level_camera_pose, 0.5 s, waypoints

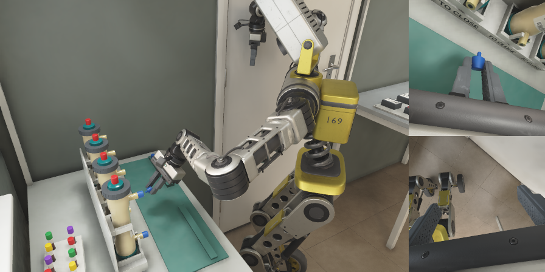R 221 347 1359, 0 100 7, 20 -7 98, 110. L -169 637 803, -58 81 -11, -61 -34 71, 16. Base. Camera 1503, 0 48 88, 100 -1 0
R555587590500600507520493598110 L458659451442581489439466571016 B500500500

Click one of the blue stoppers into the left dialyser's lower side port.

R555586590500600508520493598110 L454658438437571468455500589000
